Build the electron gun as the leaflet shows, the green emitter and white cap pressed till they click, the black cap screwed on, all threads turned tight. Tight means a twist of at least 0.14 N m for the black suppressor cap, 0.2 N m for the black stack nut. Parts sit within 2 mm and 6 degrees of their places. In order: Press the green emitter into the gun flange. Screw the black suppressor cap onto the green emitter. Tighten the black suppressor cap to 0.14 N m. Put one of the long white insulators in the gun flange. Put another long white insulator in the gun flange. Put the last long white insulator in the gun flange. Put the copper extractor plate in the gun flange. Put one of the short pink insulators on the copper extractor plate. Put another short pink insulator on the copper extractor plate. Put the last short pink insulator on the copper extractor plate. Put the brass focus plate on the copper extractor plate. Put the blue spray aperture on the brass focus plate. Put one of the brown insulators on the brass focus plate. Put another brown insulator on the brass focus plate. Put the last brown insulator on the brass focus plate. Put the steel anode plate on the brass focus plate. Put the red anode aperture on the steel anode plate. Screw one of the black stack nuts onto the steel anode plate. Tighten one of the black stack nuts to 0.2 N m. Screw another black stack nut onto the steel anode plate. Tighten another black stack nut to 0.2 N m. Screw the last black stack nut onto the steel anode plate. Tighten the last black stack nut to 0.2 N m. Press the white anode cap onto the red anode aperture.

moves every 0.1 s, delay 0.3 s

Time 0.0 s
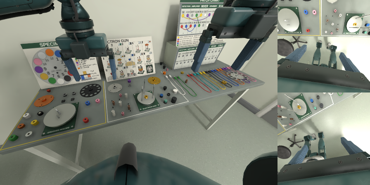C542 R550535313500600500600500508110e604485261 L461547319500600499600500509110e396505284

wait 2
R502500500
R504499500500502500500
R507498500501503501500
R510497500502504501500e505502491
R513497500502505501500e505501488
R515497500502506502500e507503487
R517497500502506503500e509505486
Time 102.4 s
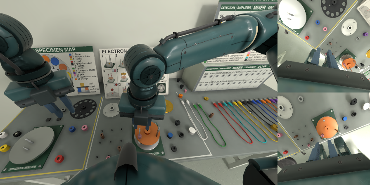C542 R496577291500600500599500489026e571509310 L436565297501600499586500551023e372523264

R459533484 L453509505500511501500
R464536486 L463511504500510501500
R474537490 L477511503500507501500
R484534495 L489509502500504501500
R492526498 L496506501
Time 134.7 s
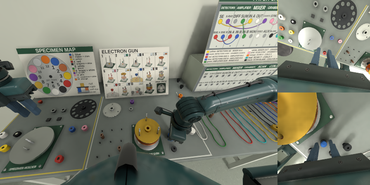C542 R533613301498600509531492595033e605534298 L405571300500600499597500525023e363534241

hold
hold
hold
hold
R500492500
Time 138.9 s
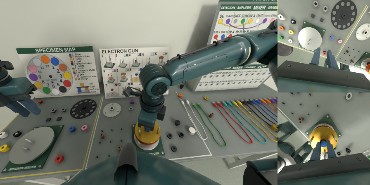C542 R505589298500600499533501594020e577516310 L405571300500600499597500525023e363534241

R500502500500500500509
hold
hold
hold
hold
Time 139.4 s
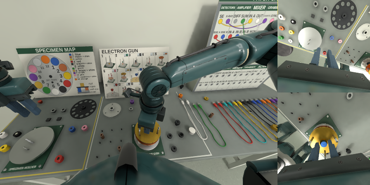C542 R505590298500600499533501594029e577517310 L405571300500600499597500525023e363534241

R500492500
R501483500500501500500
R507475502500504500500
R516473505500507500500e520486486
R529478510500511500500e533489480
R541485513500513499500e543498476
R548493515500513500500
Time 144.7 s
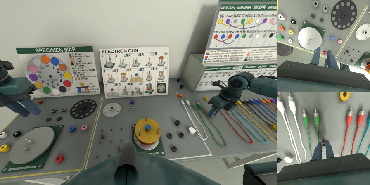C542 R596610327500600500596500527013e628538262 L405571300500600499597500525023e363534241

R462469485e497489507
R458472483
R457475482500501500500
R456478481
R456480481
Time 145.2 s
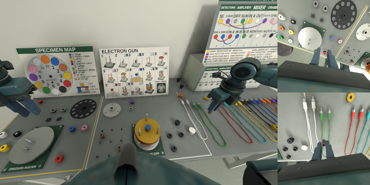C542 R582594322500600500596500527013e627535263 L405571300500600499597500525023e363534241

R455481481
R454482481e482477528
R453484481e478474530
R453485481e473474531
R453487480e469476531
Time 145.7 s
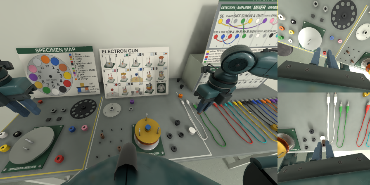C542 R559582313500600500597500526013e622528273 L405571300500600499597500525023e363534241

R452488480499501501500e465475531
R452491481e461476530
R454494482e458478527
R460498484
R467502488
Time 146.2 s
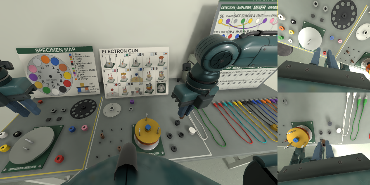C542 R534574302500600500597500526013e607514290 L405571300500600499597500525023e363534241

R479505493
R489507496
hold
hold
R500500500
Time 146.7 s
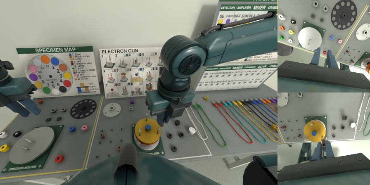C542 R515574295500600499597500525013e589506300 L405571300500600499597500525023e363534241

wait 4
R500502500
R500503500
R500504500
R500504500
R499504500
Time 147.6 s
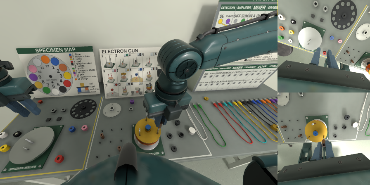C542 R514575294499600499597501525013e588507301 L405571300500600499597500525023e363534241

R499504500
hold
hold
hold
hold
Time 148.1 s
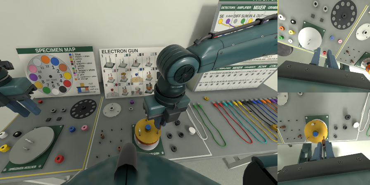C542 R514577294500600499597501525013e587508302 L405571300500600499597500525023e363534241

hold
R500509500
R500518500
R500523500
R500523500
R500517500e498505504
R500510500500500501510
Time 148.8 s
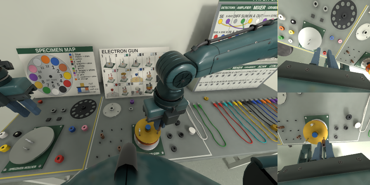C542 R514581294500600499597501525013e587509303 L405571300500600499597500525023e363534241

R500504500
hold
hold
hold
hold
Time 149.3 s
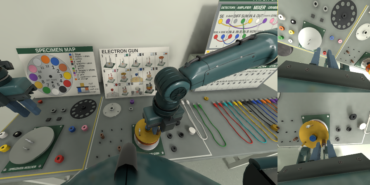C542 R514589294499600499597501525023e586512305 L405571300500600499597500525023e363534241

R500491500 L503495500
R501482500 L508491499
R503474502 L521492496
R507471504500502500500 L535498492e504490516
R520472512500504499500 L545505491500499499500
R534476521500506499500 L549509490500499499503
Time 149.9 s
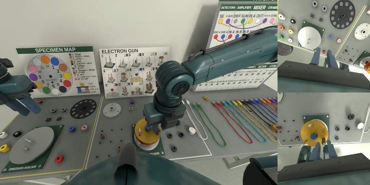C542 R514584294499600499597501525023e587511304 L407568300500600500597500525023e363533242

R542481527500507500500 L550513490
R545485529500508500500e540512470 L551515490500499500500
R546489529500508499500e534513472 L549517491
R547492529500507499500e530515473 L548519490500499499500
R548494530500507499500e526516475 L547520490
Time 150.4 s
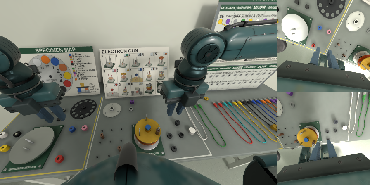C542 R529571304499600499599502516023e601511294 L431572295500600500597500526026e366529255

R549496531501507499500e520515478 L547522491
R548498530501508499500e516514481 L546524491500499499500e537498544
R546501529500508499500e512512485 L544526491500499499503e540502541
R540505526500506499500 L541529492e541508537
R532508521501505500500 L536531493
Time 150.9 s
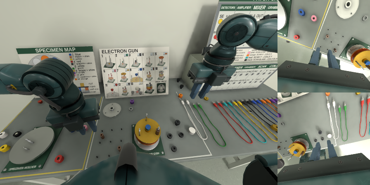C542 R555567319499600500600501503023e617518280 L456583290500600500596501527026e380526278

R521509514 L527530495500499500500
R511509507500502499500 L519528496
R504506503 L510521498
L504513499500500499500
L501506500
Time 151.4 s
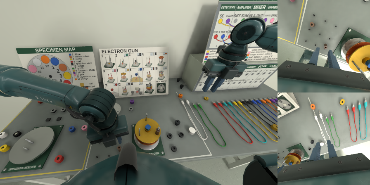C542 R572570330499600500600501494023e621524274 L475598286499600500596501529029e400530296

hold
hold
hold
hold
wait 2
L500504501
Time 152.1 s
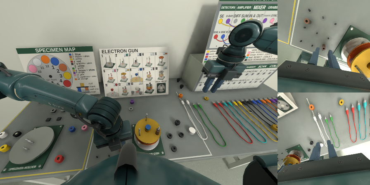C542 R572571330499600499600500493023e621524274 L477603286500600500596500529029e404534299

L500509501
L500514500
L500515499
L500512499
L500508500
L500504500
hold
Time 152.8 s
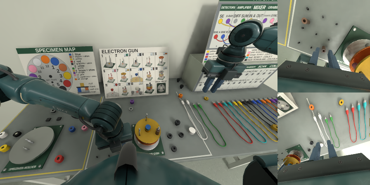C542 R572571330499600499600500493023e621524274 L477609286500600499596501529029e404538299

hold
L500500500500500500471
hold
hold
hold
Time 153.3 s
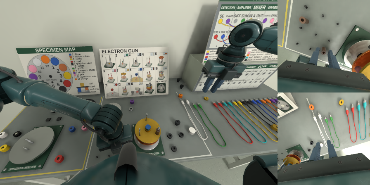C542 R572571330499600499600500493023e621524274 L477611286500600500596500529028e405539299

hold
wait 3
L500492500
L501482501
L505469504
L511460508e507472501
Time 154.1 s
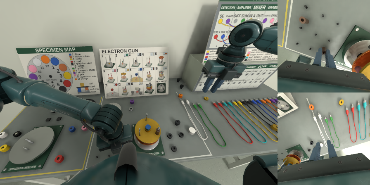C542 R572571330499600499600500493023e621524274 L477611286500600499596500529013e405539299

L518457514
L524460519
L529464523
L531466525
L532470525
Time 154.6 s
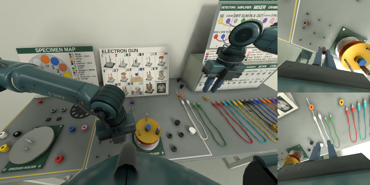C542 R572571330500600499600500493023e621524274 L481594289500600500596500529013e407528300

L532474524
L528481522
L523488518
L515496512
L509501507
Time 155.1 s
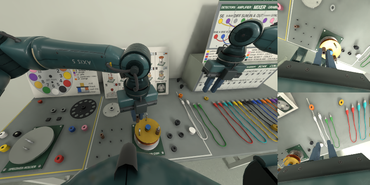C542 R572571330500600499600500493023e621524274 L497577302500600499596501529013e422520303

hold
L501501501
hold
hold
hold
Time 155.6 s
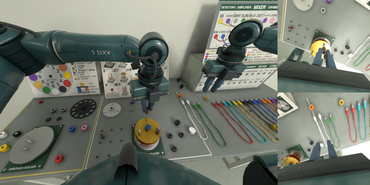C542 R572571330500600499600500493023e621524274 L504574307500600499596500529013e429520304

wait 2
L500502500
L500503500
L500504500
L500504500
L500504500
L500504500
hold
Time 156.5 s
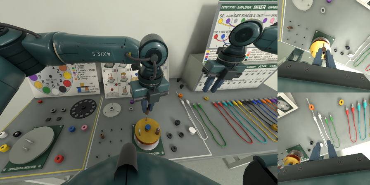C542 R572571330499600499600500493023e621524274 L504575307500600499596500529013e429520304

L500501500
hold
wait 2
L500509500
L500518500
L500523499
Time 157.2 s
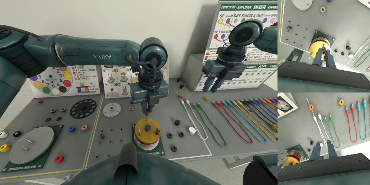C542 R572571330499600499600500493023e621524274 L505577307500600499596500529013e429521304

L500523499
L500517500
L500510500500500500510
L500504500
hold
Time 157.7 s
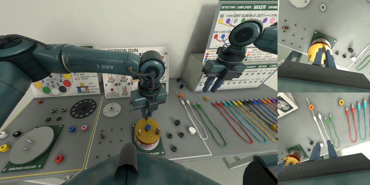C542 R572571330499600499600500493023e621524274 L504585307500600499596500529013e429526305

hold
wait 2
L500491500
L500483500
L500477501
L499476500e498485497
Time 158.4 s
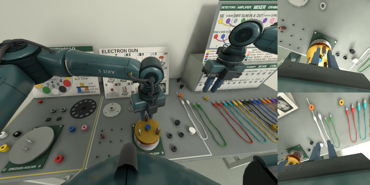C542 R572571330499600499600500493023e621524274 L505588307500600499596500529023e430527306

L491482498
L481490497
L466500495
L454508493500500500503
L449515491
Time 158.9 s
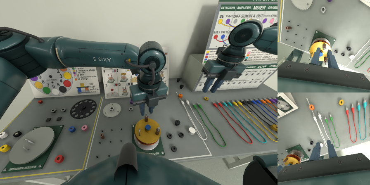C542 R572572330499600499600501493023e621524274 L503578307500600499596500529023e428522304

L450518490
L451521491
L453524492e456512476
L455528492
L459529492500500500503
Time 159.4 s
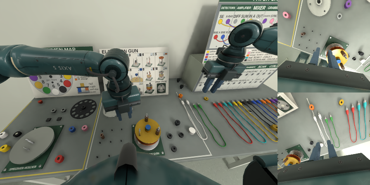C542 R572572330499600499600501493023e621524274 L481583303500600500596500529026e405525298

L467529494
L477527496
L488522498
L495514499
L499507500
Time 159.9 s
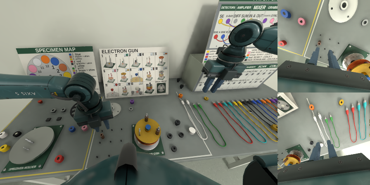C542 R572571330499600499600501493023e621524274 L458597299501600500596499529029e385533285

hold
L500500500
hold
hold
hold
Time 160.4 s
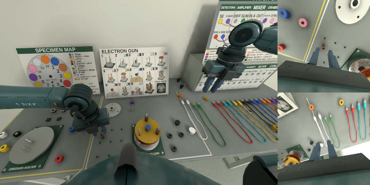C542 R572571330499600499600500493023e621524274 L455604299500600500596500529029e382537282

hold
L500504500
L499509500
L499514500
L499515500
L500512500
L500508500
hold
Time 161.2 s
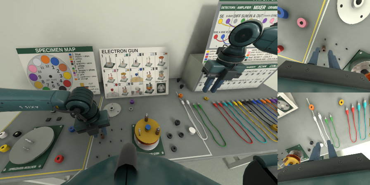C542 R572571330499600499600500493023e621524274 L455608299500600499596500529029e382539283

hold
hold
L500500500500500500471
hold
hold
hold
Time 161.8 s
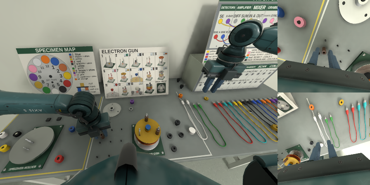C542 R572571330499600499600500493023e621524274 L455611299500600500596500529029e382541283

hold
hold
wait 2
L501491500
Re500500500 L504481500e503487503
L513468498
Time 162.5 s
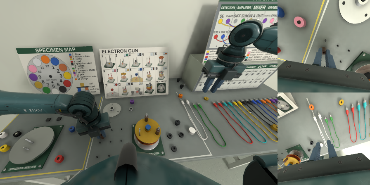C542 R572571330499600499600500493023e621524274 L455611299500600499596500529013e382541283

R500500500 L523459496
L532457495
L538461494
L542465493
L544467493e543475522
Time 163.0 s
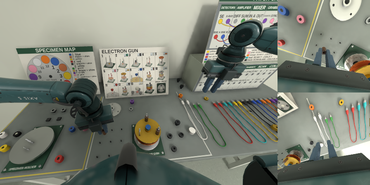C542 R572571330500600499600500493023e621524274 L462596298500600500596500529013e386534286

L545470493
L545474493
L540481493
L533488494
L522496496
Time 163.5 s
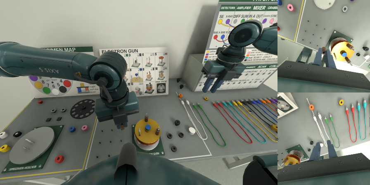C542 R572572330500600499600500493023e621524274 L484579294500600499596500529013e407522298

L513501498
hold
L501501500500499500500
hold
hold
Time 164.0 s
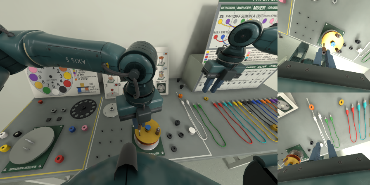C542 R572572330500600499600500493023e621524274 L497575292500600499596500529013e422518302

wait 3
L500502500
L501503500
L501504500
L500504500
L499504500
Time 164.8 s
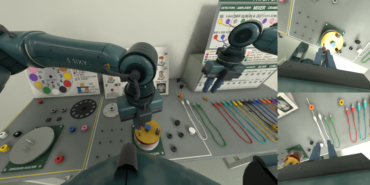C542 R572572330499600499600500493023e621524274 L497575292500600499595500530013e423518303

L500504500
hold
L500501500
hold
hold
